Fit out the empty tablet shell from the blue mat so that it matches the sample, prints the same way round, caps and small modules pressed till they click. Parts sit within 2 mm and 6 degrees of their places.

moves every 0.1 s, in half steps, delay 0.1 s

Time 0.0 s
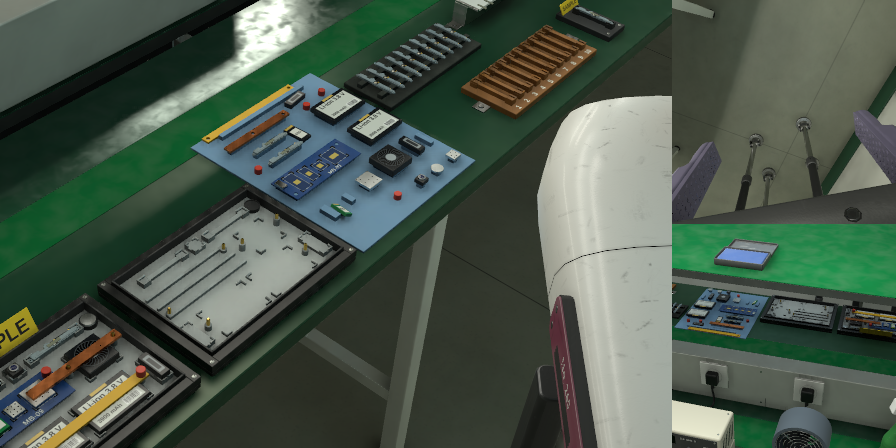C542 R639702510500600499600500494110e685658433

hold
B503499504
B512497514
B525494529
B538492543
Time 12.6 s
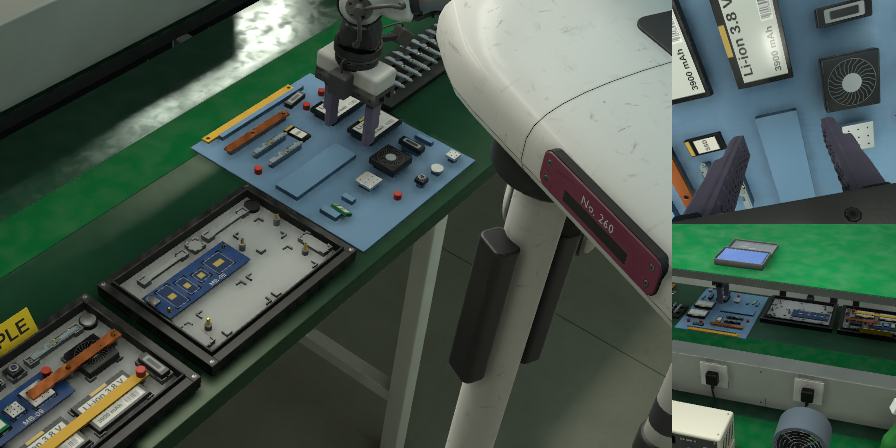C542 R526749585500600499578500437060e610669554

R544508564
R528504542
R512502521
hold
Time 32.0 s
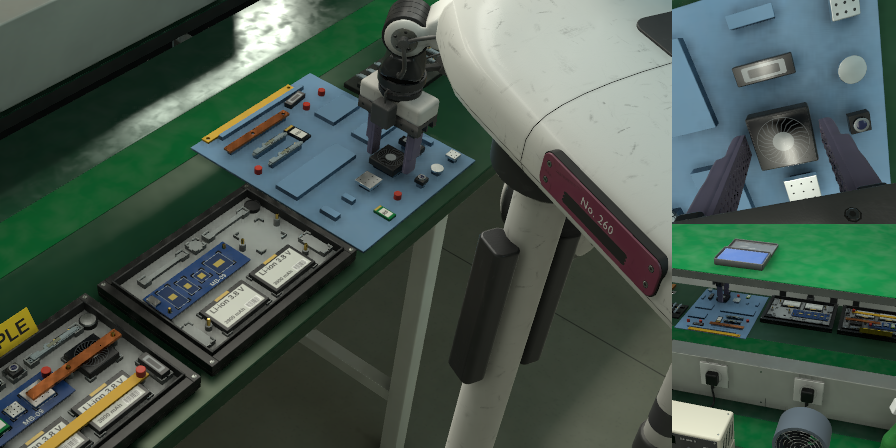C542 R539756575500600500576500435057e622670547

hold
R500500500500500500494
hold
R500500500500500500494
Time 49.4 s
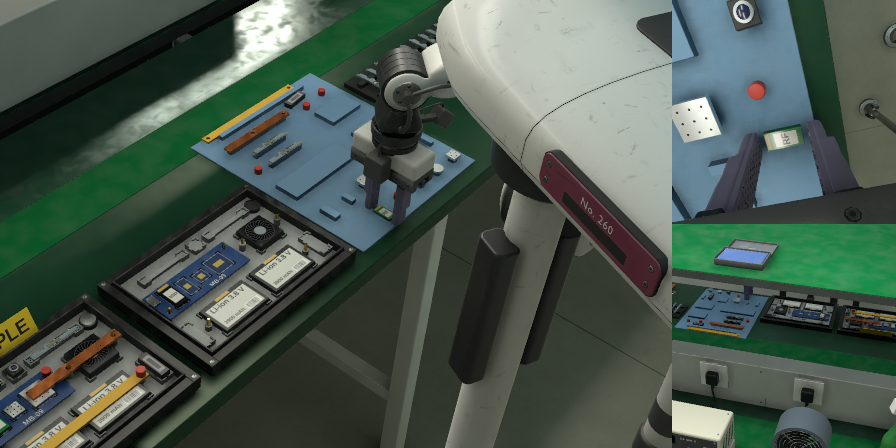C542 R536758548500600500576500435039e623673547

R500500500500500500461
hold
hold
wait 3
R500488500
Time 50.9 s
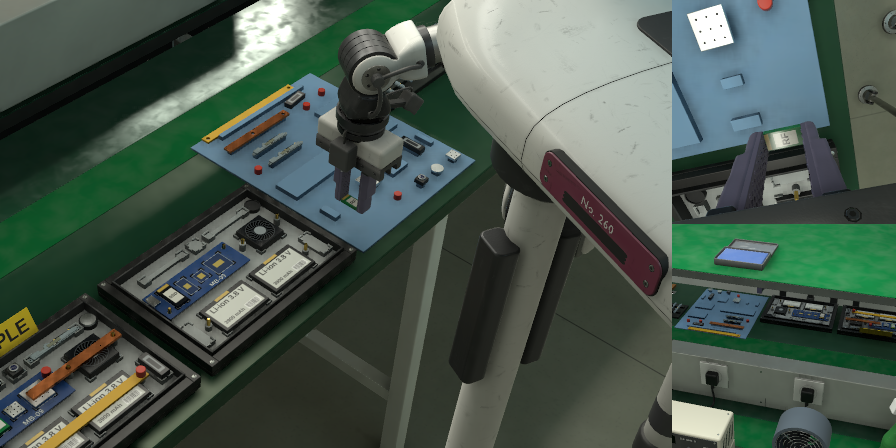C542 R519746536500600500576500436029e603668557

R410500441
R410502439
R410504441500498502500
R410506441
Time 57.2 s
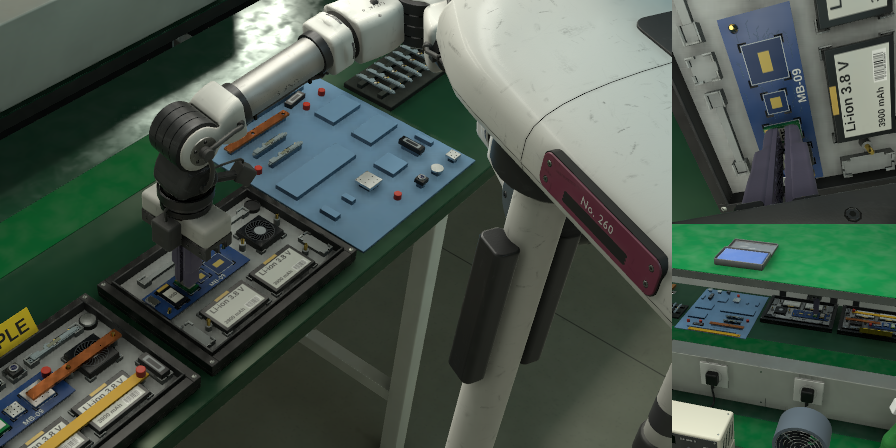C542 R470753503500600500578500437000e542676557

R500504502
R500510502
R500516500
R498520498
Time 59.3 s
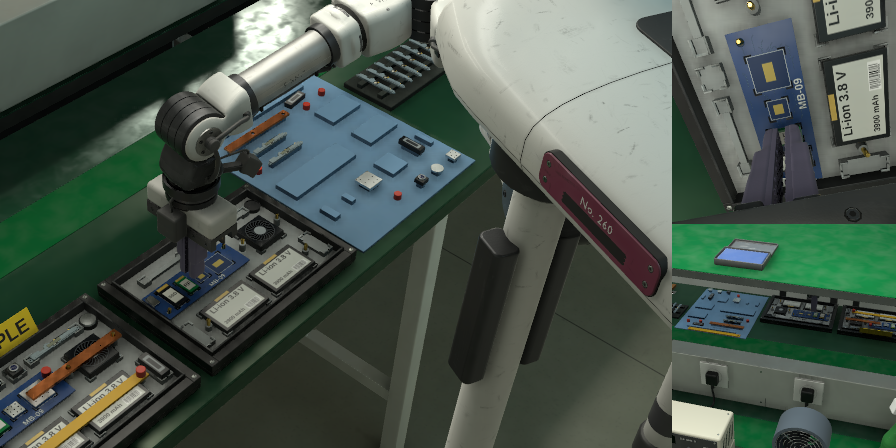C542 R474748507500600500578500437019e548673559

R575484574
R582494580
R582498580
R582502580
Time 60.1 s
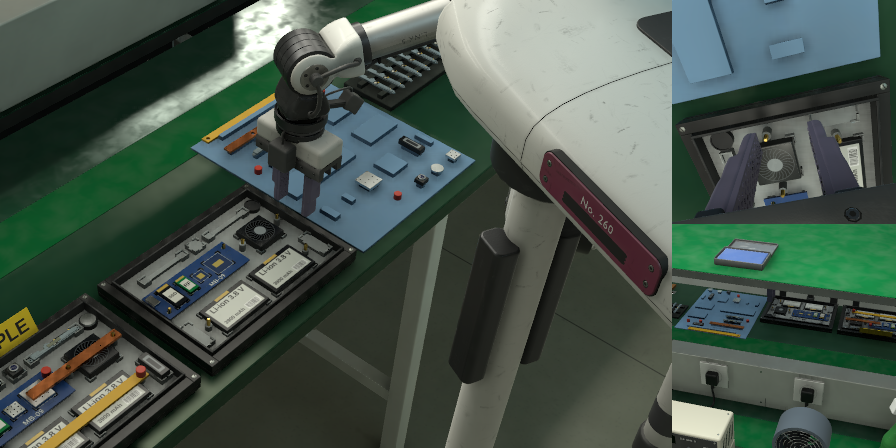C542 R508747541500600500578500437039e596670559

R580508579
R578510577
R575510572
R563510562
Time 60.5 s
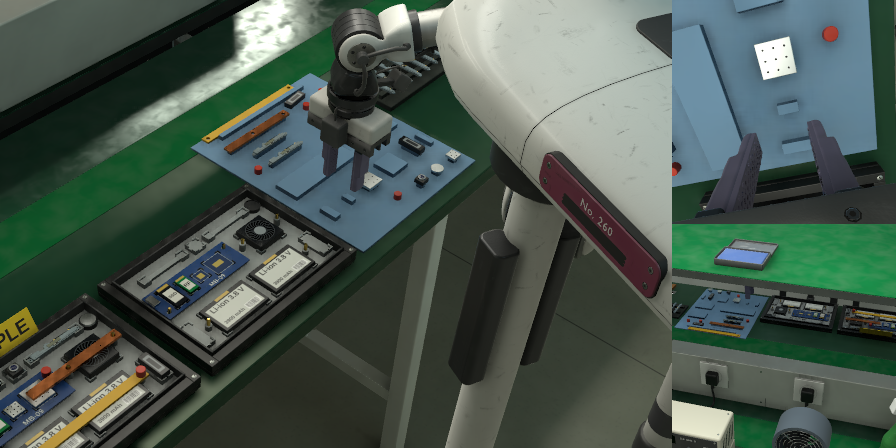C542 R524749557499600500578500437039e614670552

R548508546
R525504526
hold
hold
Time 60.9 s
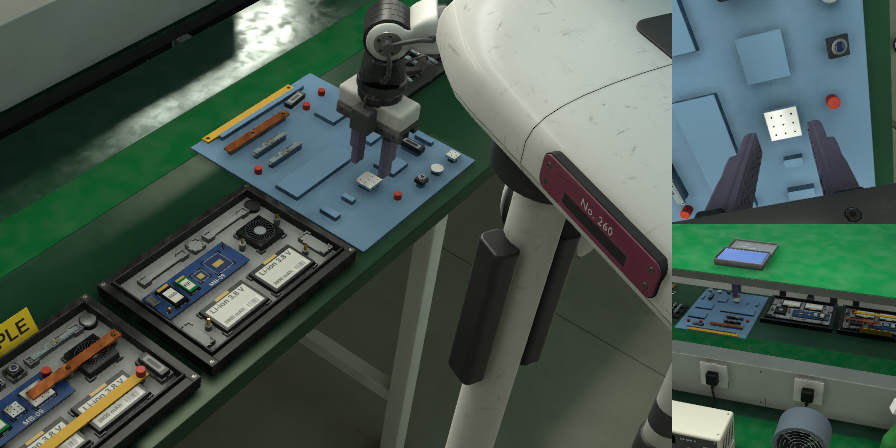C542 R531750563500600500578500437039e619671549

R500500500
R500502500
R500514500
R500526500
R500528502
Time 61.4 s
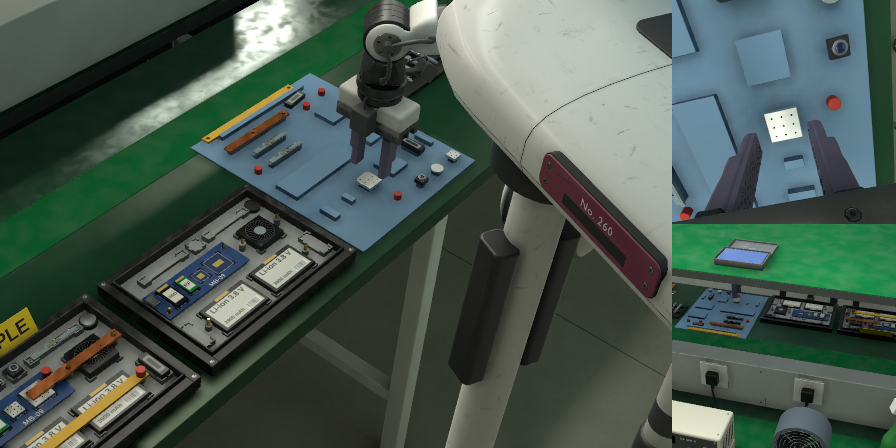C542 R531752563500600500577500437039e618672550

R500524500
R500516500
R500510500
hold
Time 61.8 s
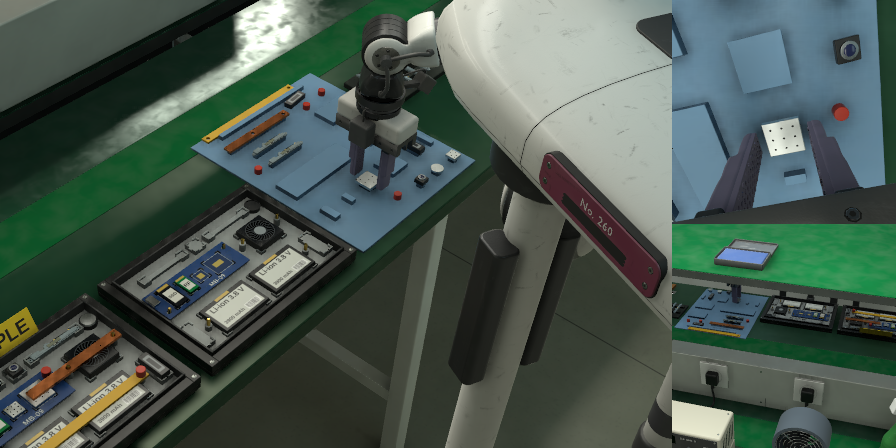C542 R531756563500600500577500437039e618674550

hold
hold
R500500500500500500461
hold
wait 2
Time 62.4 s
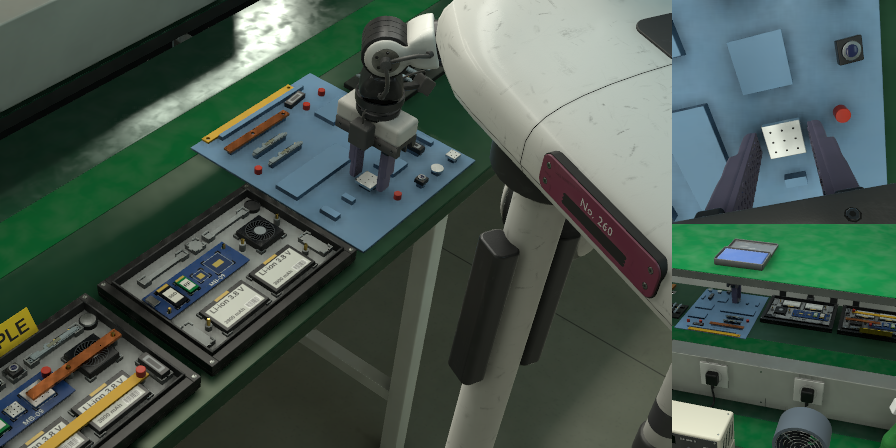C542 R531757563500600500577500437030e618674550

hold
hold
R500490500
R500474498
R490462490
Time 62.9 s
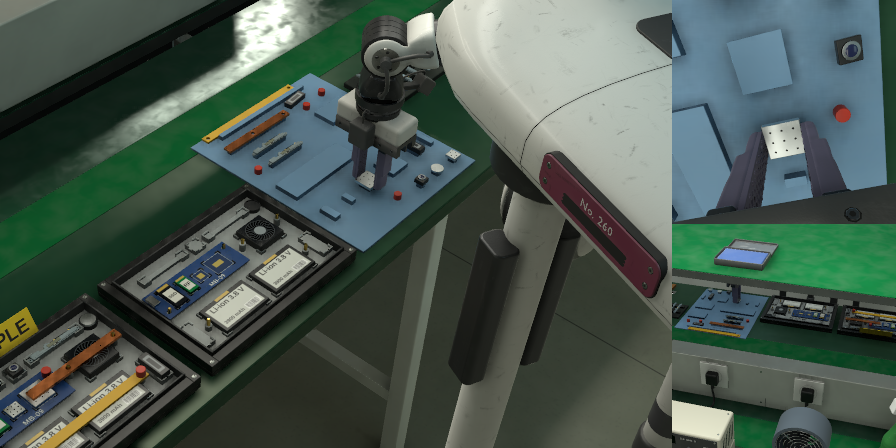C542 R531755563500600500577500437029e618673550

R471456474
R448464453
R431476437
R423488427
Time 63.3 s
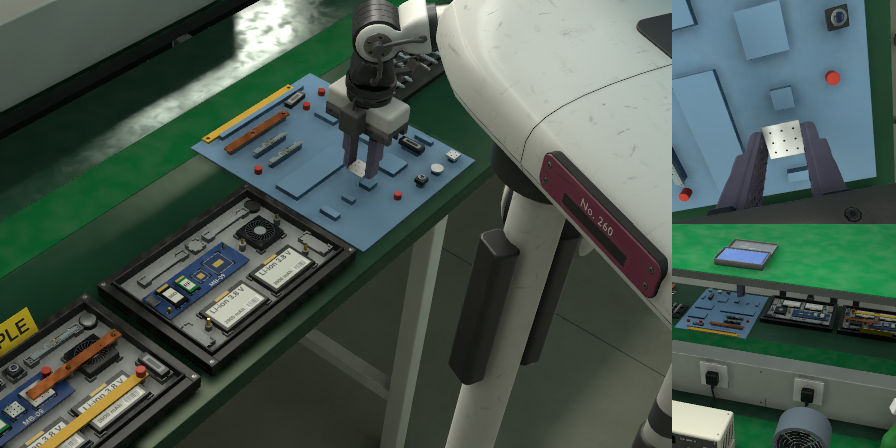C542 R523747556500600500577500437029e610669553

R419494424
R417500424e408512532
R417504424
R417508424
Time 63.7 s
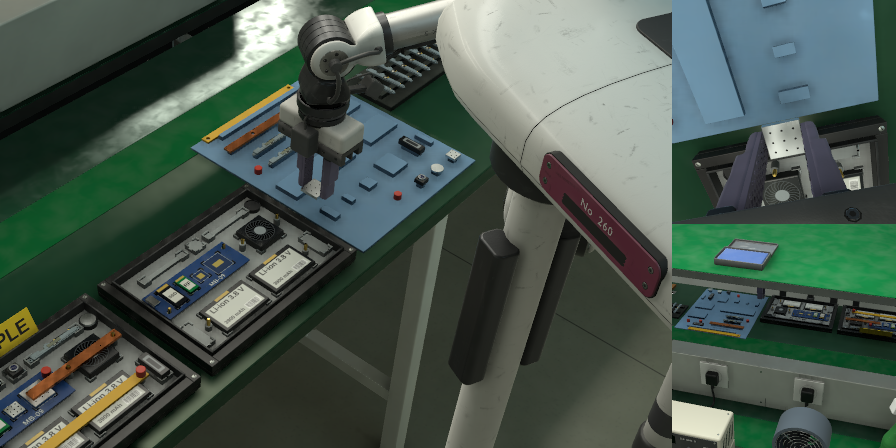C542 R506746540500600500577500437029e591670560

R419508424
R421510427
R423510429
R431510437
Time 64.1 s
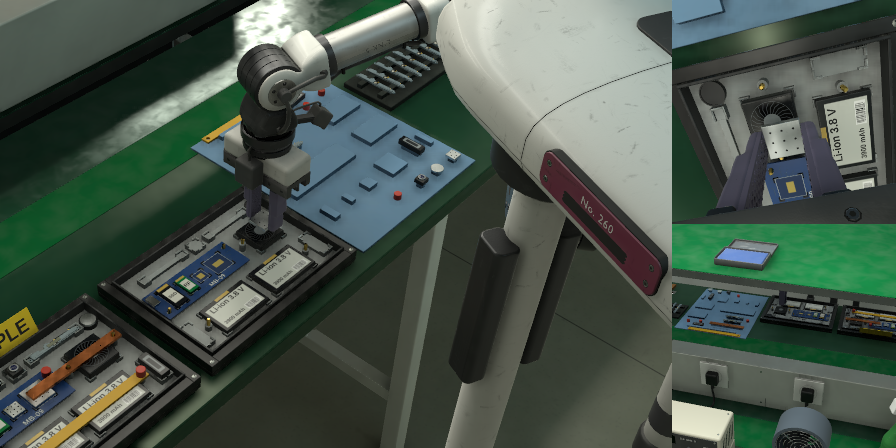C542 R490748524500600500577500437029e567672562

R443510448
R462506464
hold
R496500497
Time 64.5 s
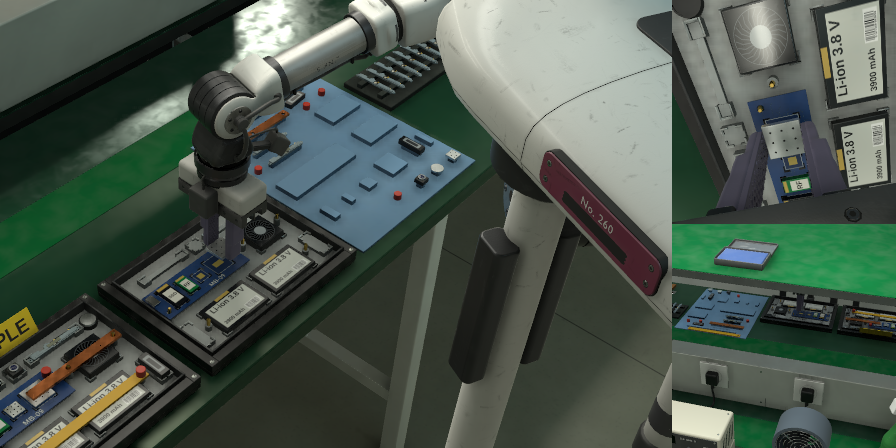C542 R479750515500600500577500437029e556673560

hold
hold
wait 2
R502500502
hold
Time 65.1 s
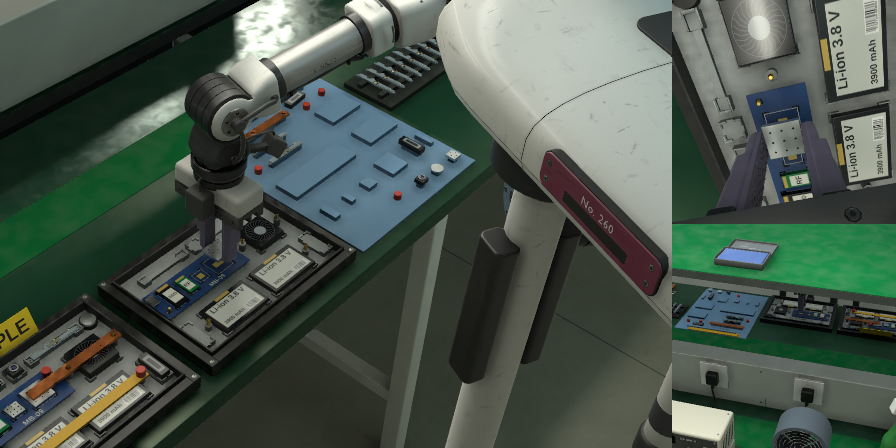C542 R479750515500600500577500437029e556673561

hold
hold
R500508500
R500518500
R500520500
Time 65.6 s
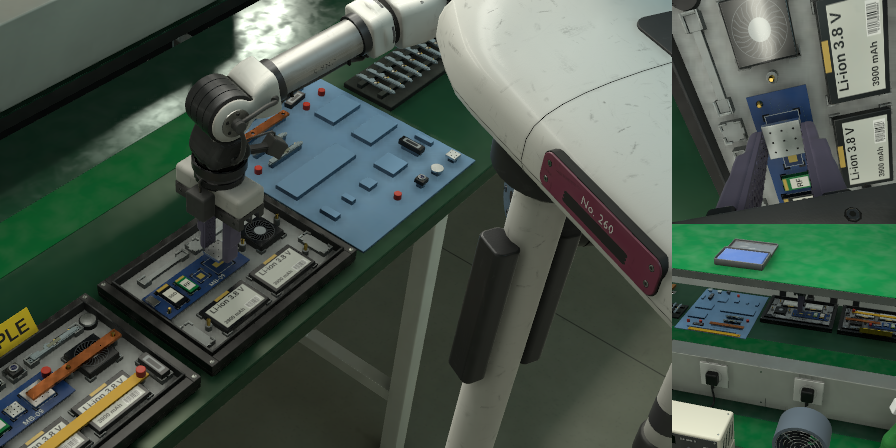C542 R480752515500600500577500437029e556674561

R498516500
R498512500
R500514500
R500514500
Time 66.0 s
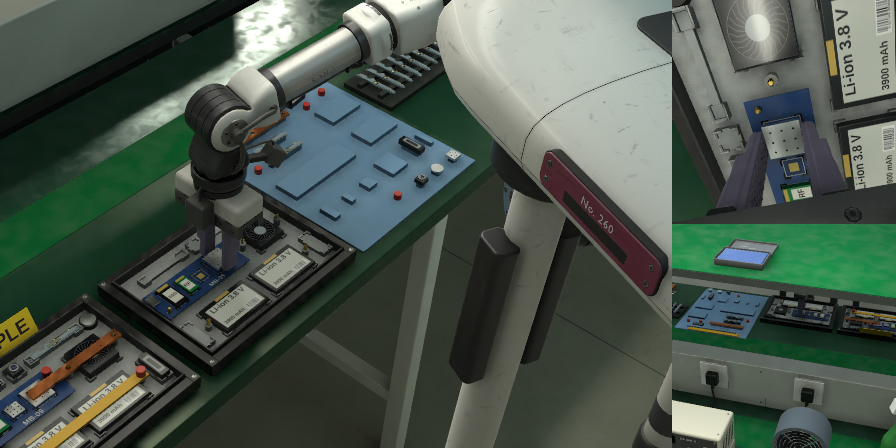C542 R479755515500600500577500437029e555676561

R500514500
R500520500
R500524500
R500526500
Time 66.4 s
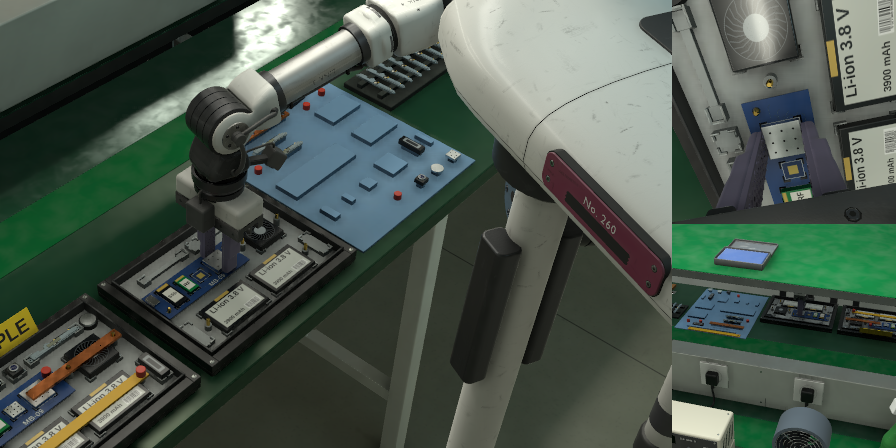C542 R479755515500600501577501437029e555676561

R500522500
R500512500
R500502500
R502500500
hold
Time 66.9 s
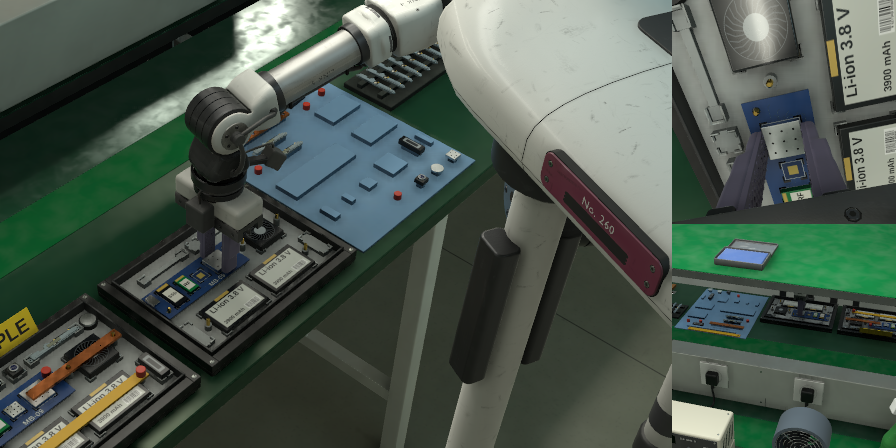C542 R479755515500600500577500437029e555676561

hold
hold
R500498500
R498494500
hold
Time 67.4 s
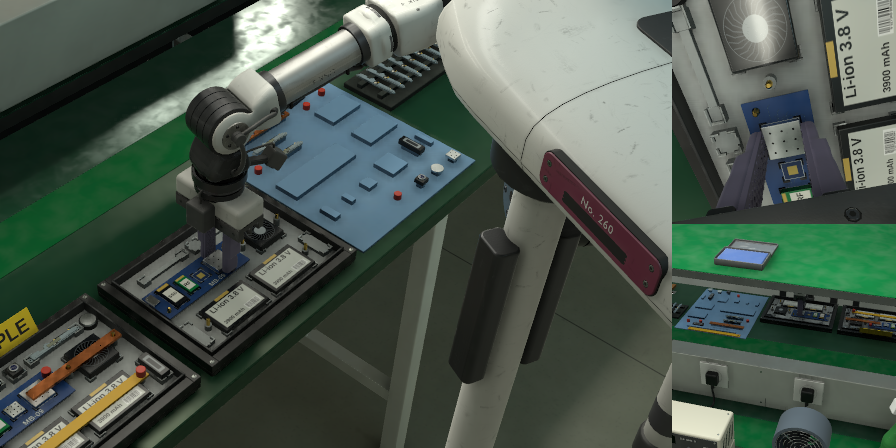C542 R479755515500600500577500437029e555676561

R500498500
hold
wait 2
R500504500
R500506500
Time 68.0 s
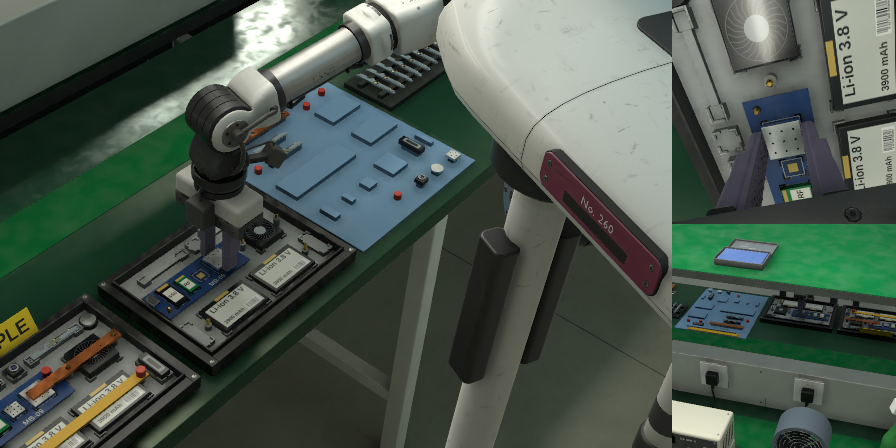C542 R479754515500600500577500437029e555675561

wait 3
R500500500500500500510
R500500500500500500504
R500496498
R498486498
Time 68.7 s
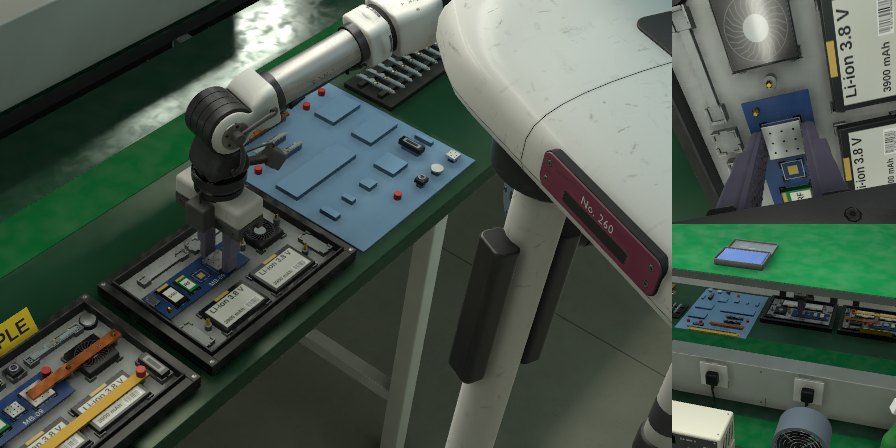C542 R479755515500600500577500437029e555676561

R498482498
hold
hold
hold
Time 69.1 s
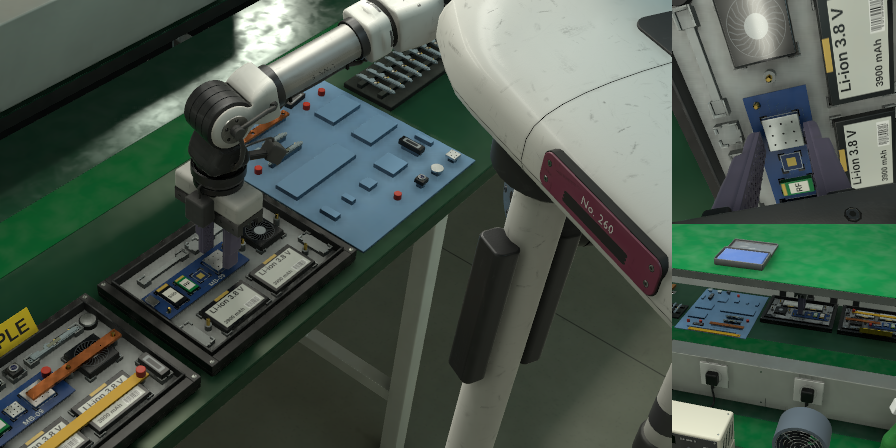C542 R479753514500600500577500437033e555674560

hold
hold
R500500500500500500467
hold
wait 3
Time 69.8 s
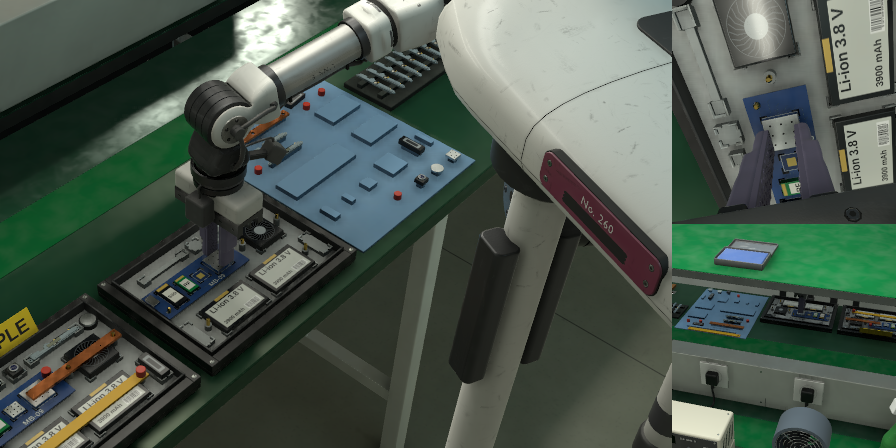C542 R479753514500600500577500437004e555674561

hold
R500504500
R500510502
R500516502
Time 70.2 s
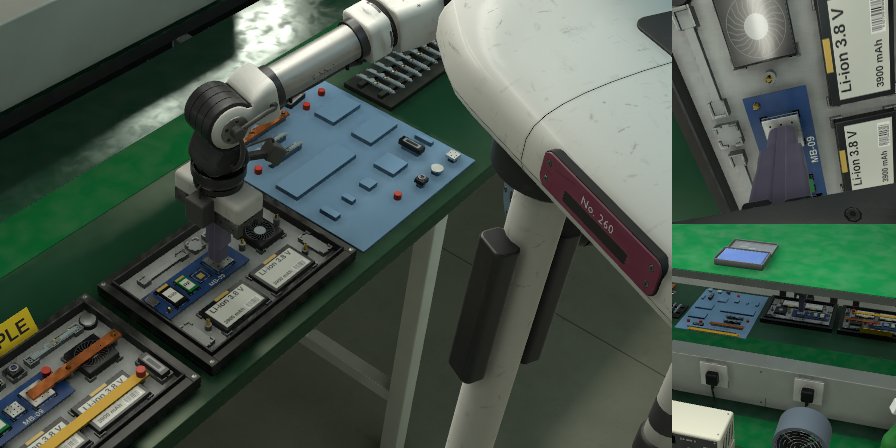C542 R479753515500600500577500437000e555675561

R500520500
R500522498
R500530498
R502534500
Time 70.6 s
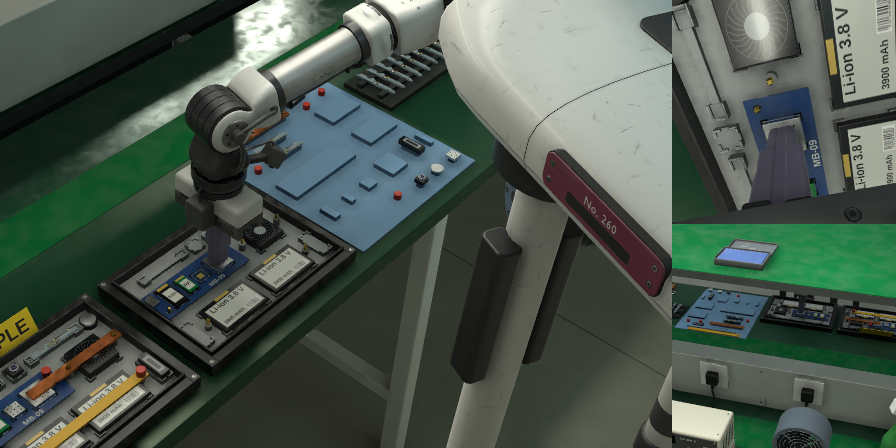C542 R479754515500600501577501437000e555675561

R502534500
R502524500
R502506498
R502496498
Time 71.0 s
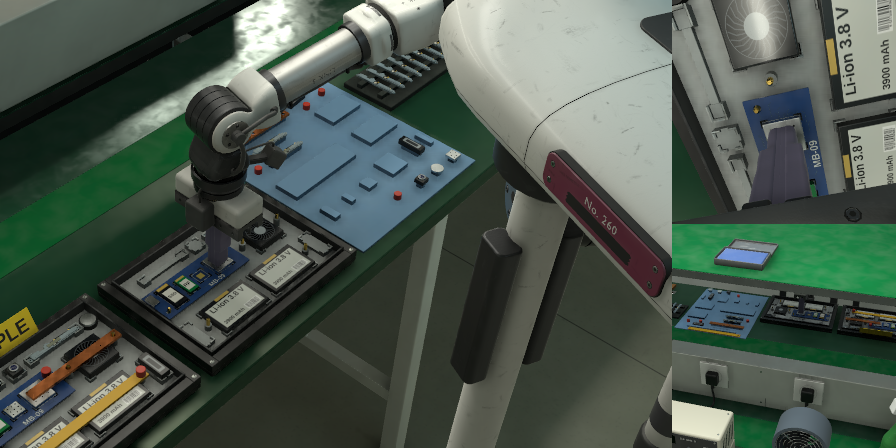C542 R479754515500600500577500437000e555675561

hold
hold
hold
hold
R500490500500500500529
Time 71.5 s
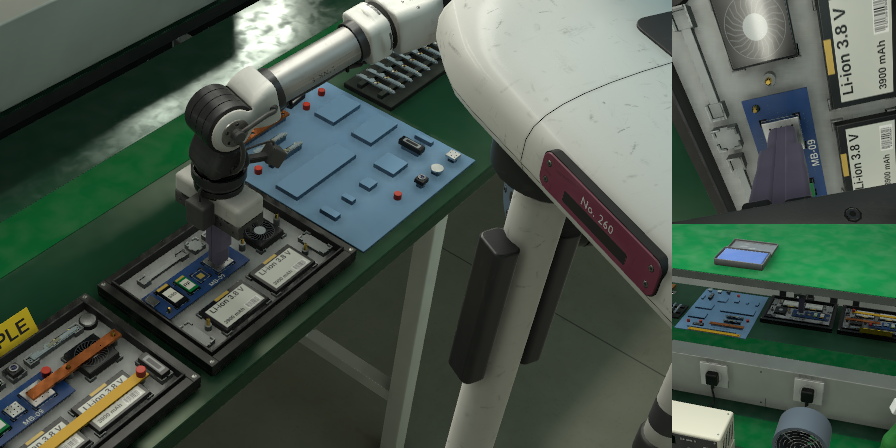C542 R479754515500600500577500437000e555675561

R504478503
R523470517
R548470536e566484507
R571476553e600490510
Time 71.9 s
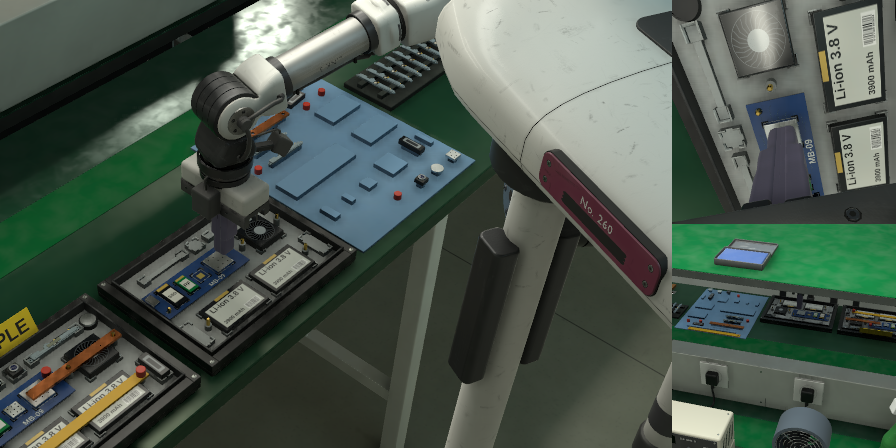C542 R484748518500600500577500437009e562672561

R585486564
R590494567
R592500568
R592500568
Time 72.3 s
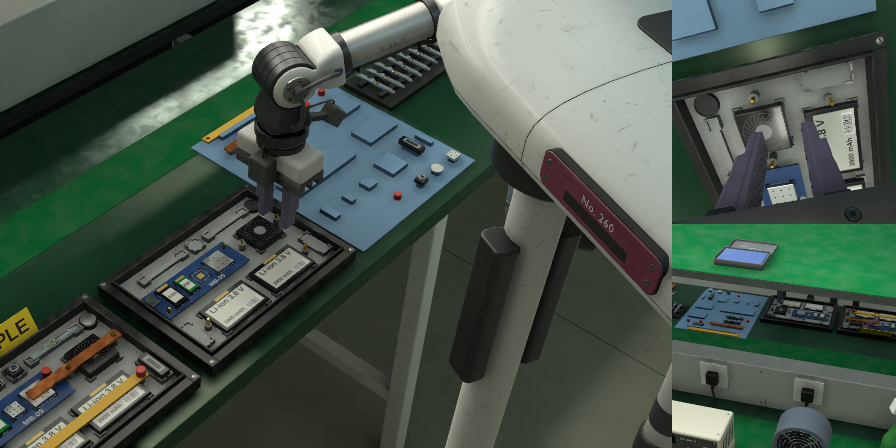C542 R502746532499600500577500437029e587670561

R592502568
R592504568
R592506570
R590506567
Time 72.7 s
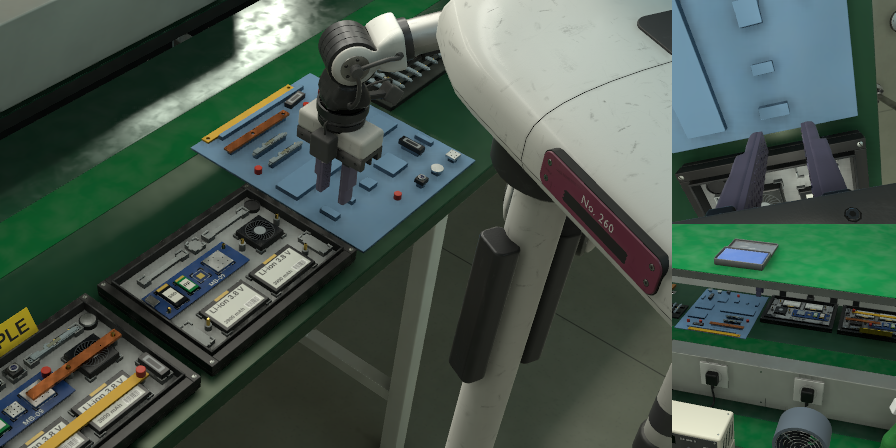C542 R522747547499600500578500437029e611669553

R590506567
R590508567
R590508567
R589508565
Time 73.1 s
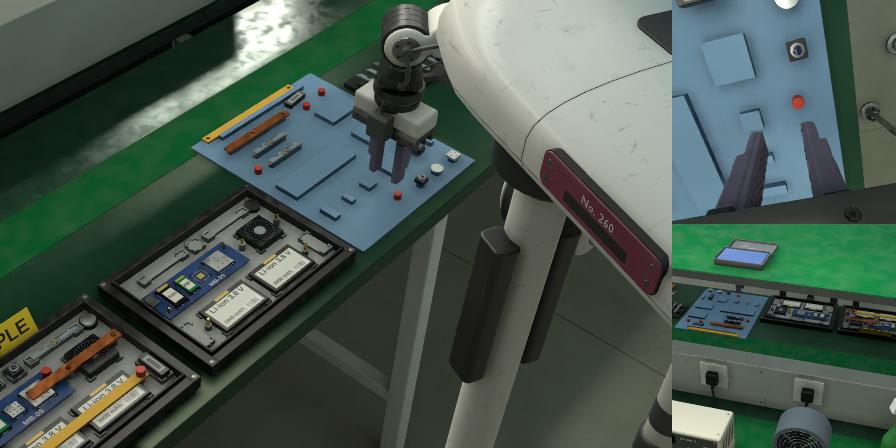C542 R541749561499600500578500437029e628668543

R583508562
R569508553e535510468
R553508541
R530506522
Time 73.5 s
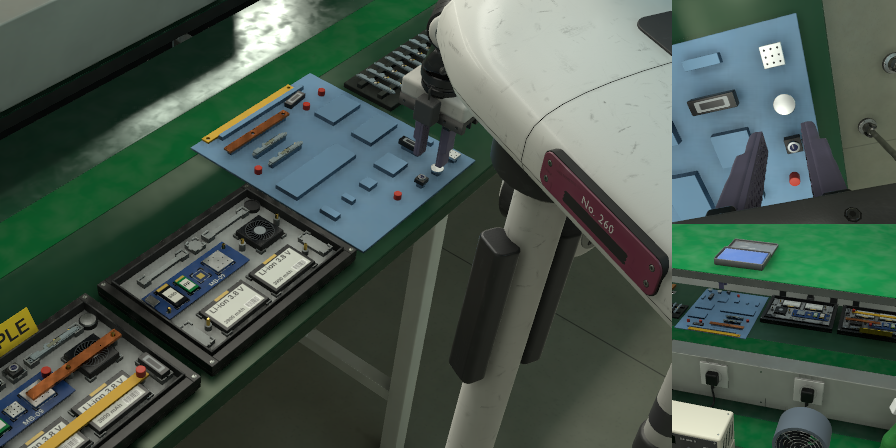C542 R556750572499600500577500437029e637670535

hold
R500500500
hold
hold
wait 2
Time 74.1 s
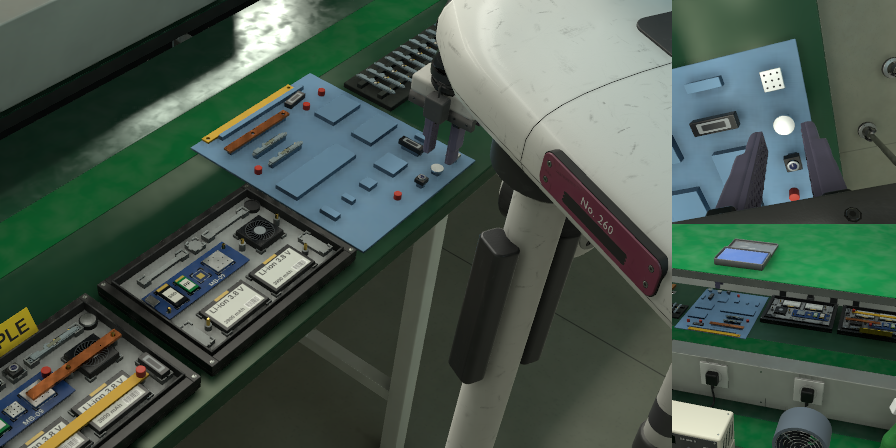C542 R557751573500600500577500437029e637670535

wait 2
R498514500
R498526500
R500528500
R502522500
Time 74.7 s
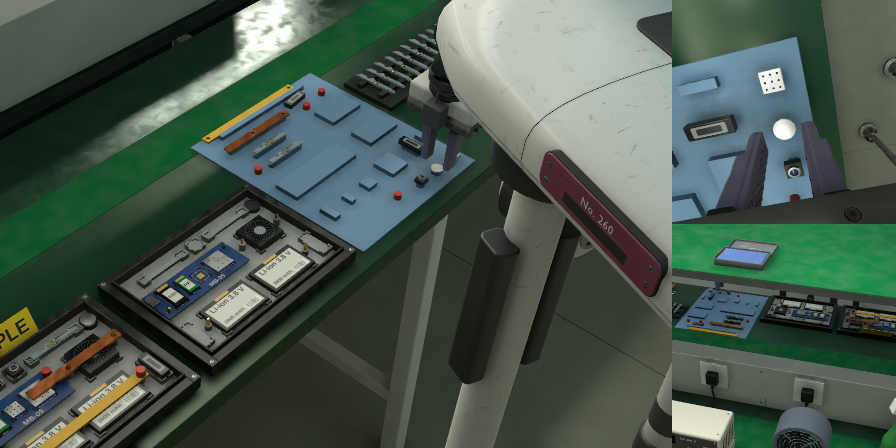C542 R557755573500600500577500437029e637672536

R500516500
R500510500
hold
hold
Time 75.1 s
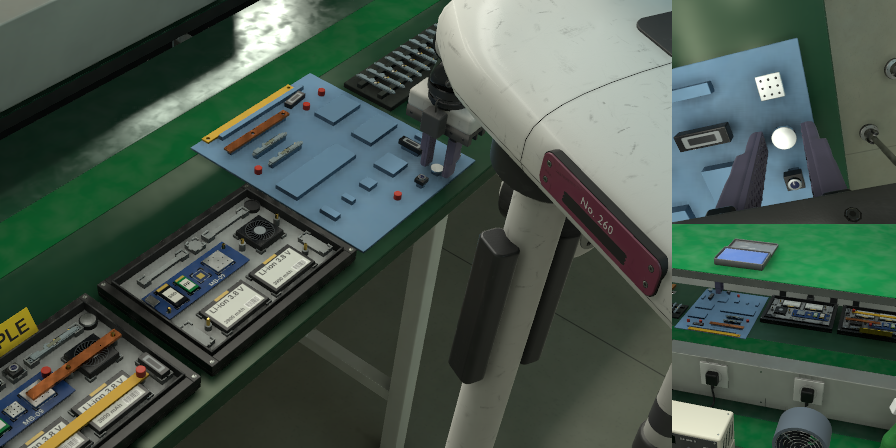C542 R557757573500600500577500437029e637673536

hold
R500500500500500500471
hold
hold
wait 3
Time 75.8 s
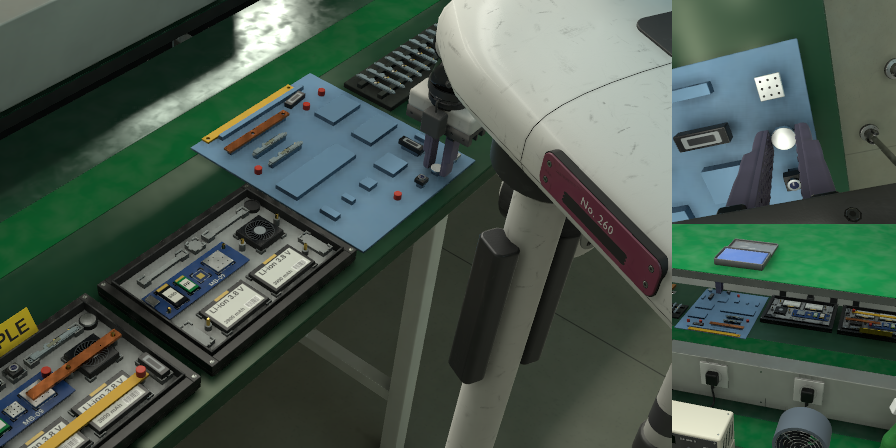C542 R557757573500600500577500437018e637673536

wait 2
R500490500
R500474500
R485462495
R460458484
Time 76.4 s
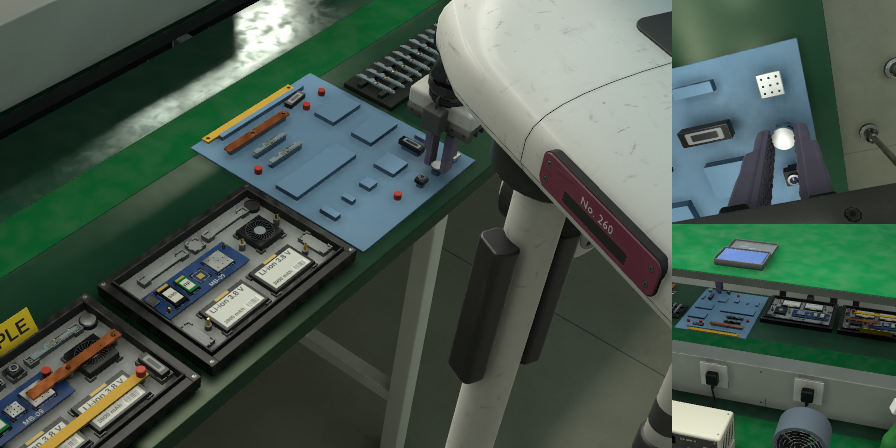C542 R557753573500600500577500437018e636671536

R432464472
R410476463
R396488458
R392496458
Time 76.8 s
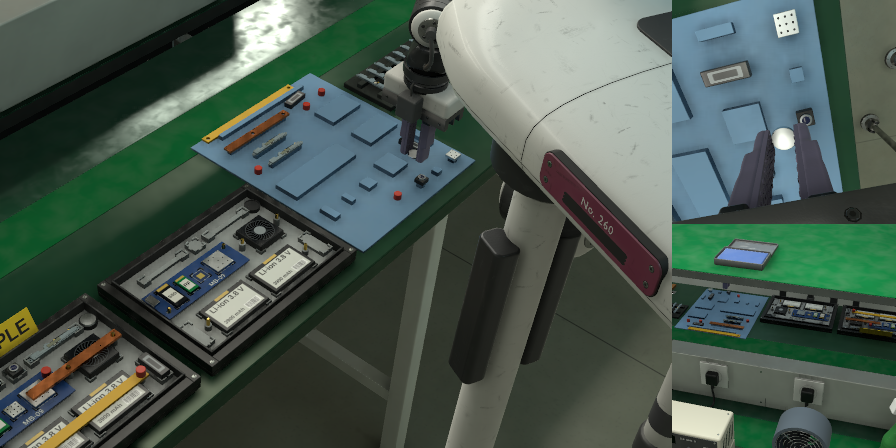C542 R541747567500600500577500437018e625668545

R392502458
R394504458
R394506458e403516546
R392508458e400522541
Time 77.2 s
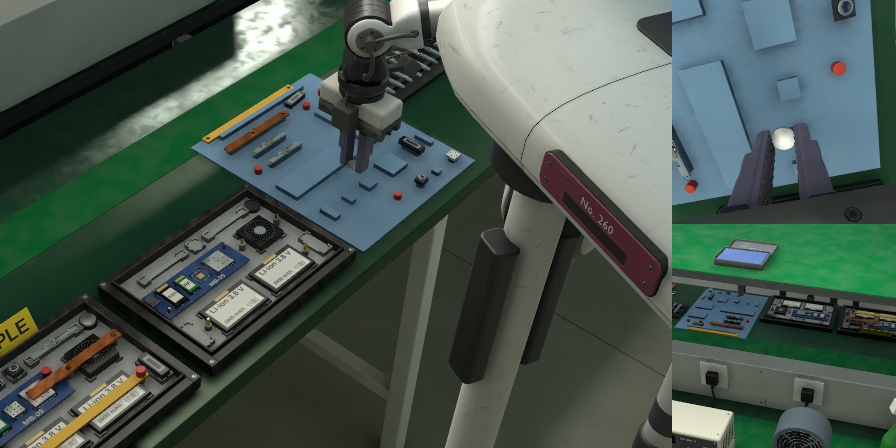C542 R519747558500600500577500437018e605669556

R394510458e393518533
R398510459
R410510463
R426510471
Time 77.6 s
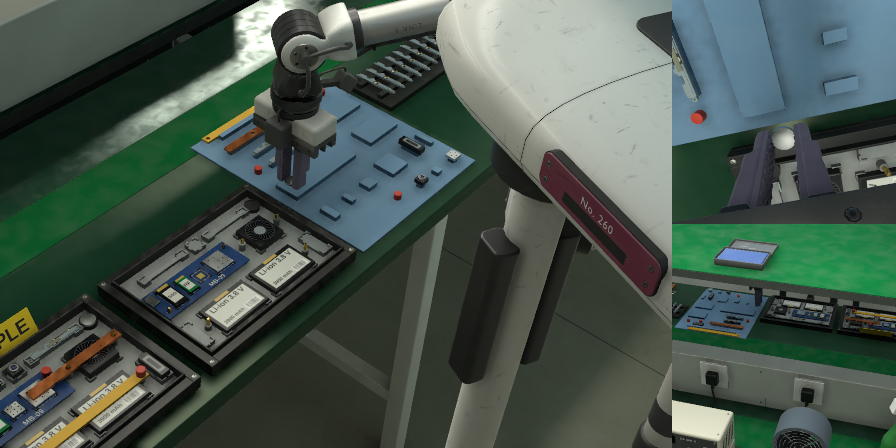C542 R497749549500600500577500437018e583672562

R453506480
R479502492
hold
R500500500
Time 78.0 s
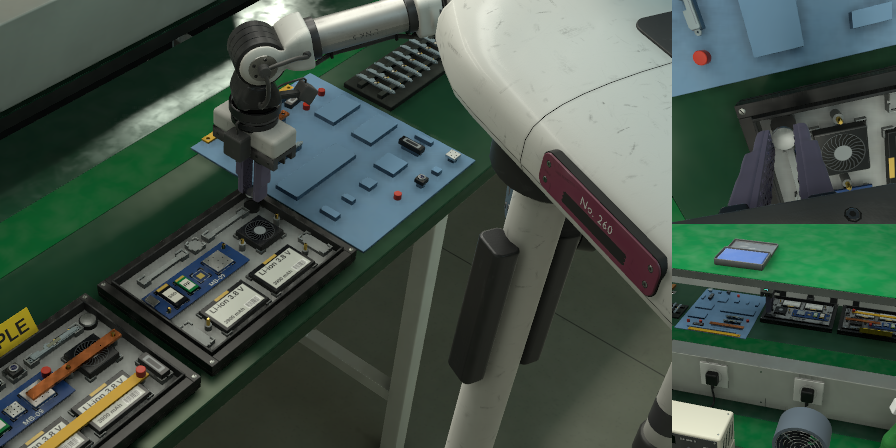C542 R489750545500600500577500437018e576673562

hold
R500506500
R500514502
R500520502
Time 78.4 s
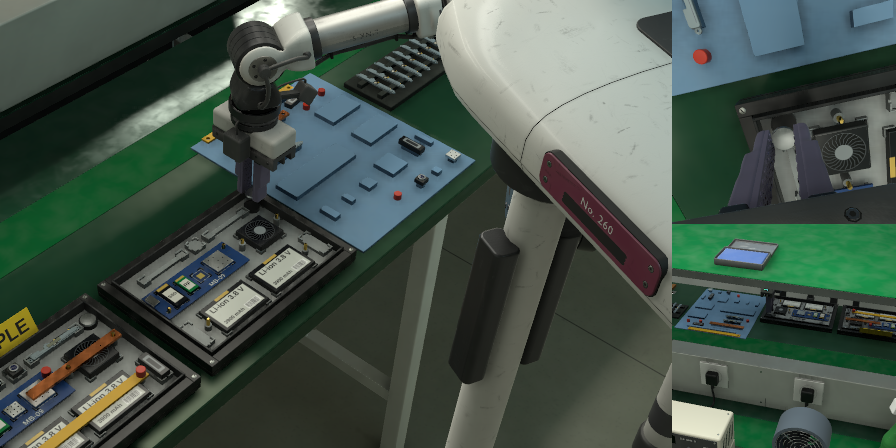C542 R489751545500600500577500437018e576674562

R500520500
R500516500
R500514500
R500514500
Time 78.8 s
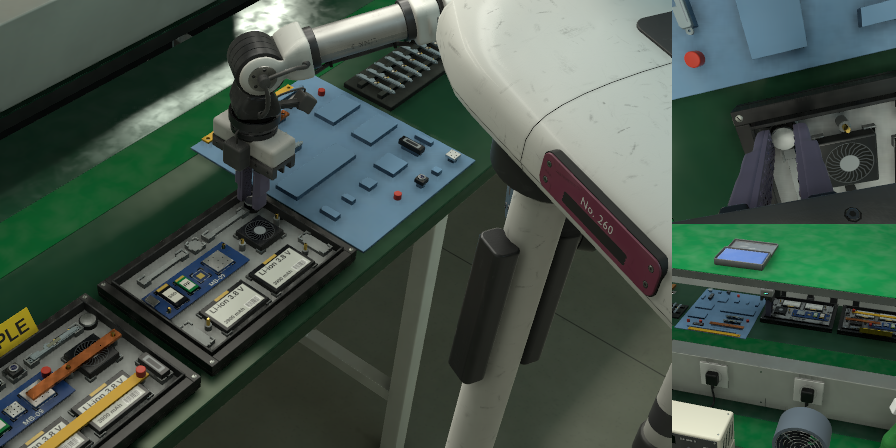C542 R489755545500600500577500437018e576676562

R500514500
R500518500
R500524500
R500528500
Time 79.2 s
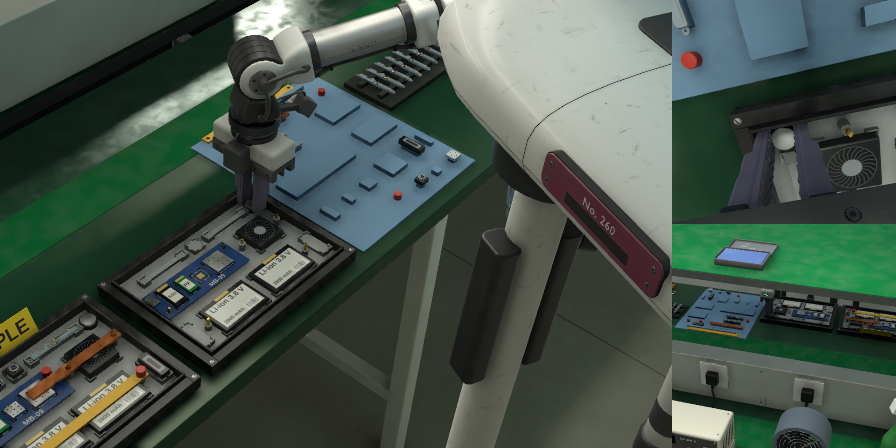C542 R489756545500600500577500437018e575676562

hold
R500522500
R500510500
R500504500
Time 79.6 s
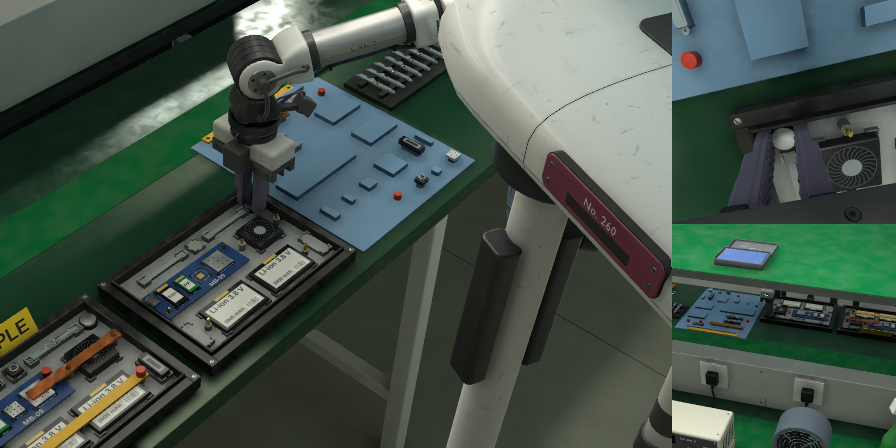C542 R489756545500600500577500437018e575676562

hold
hold
R500500500
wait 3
R500500500500500500510
R500500500500500500505
hold
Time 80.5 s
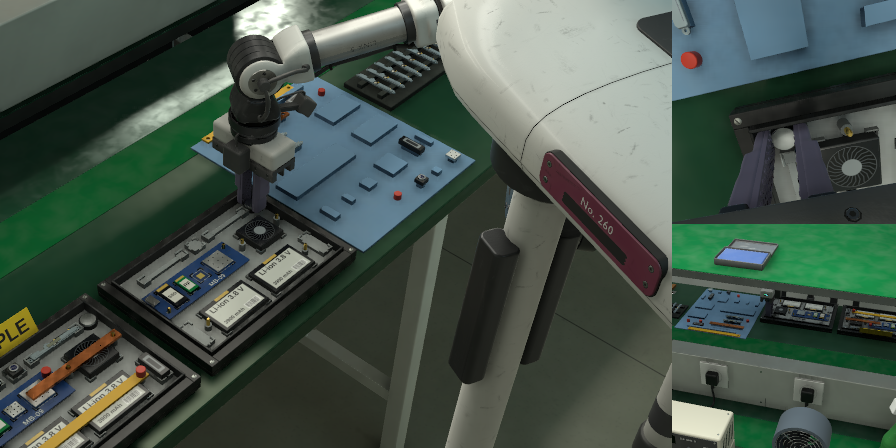C542 R489756545500600500577500437018e576676562

hold
hold
R497494504
R500486500
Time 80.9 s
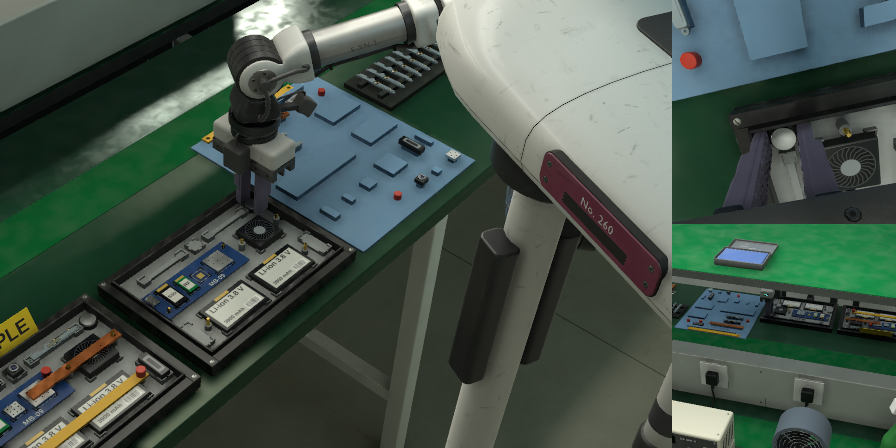C542 R489756545500600500577500437023e576676562

R500486500
hold
hold
R500500500
R500500500500500500477
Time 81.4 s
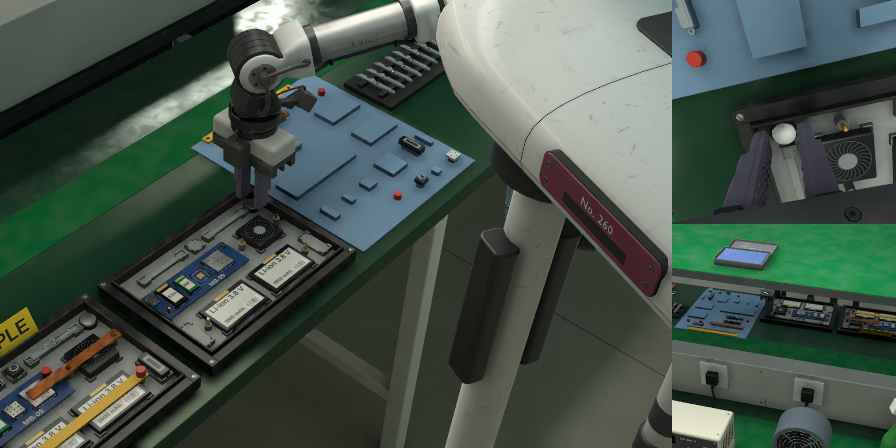C542 R489754545500600500577500437023e576675562

hold
hold
hold
hold
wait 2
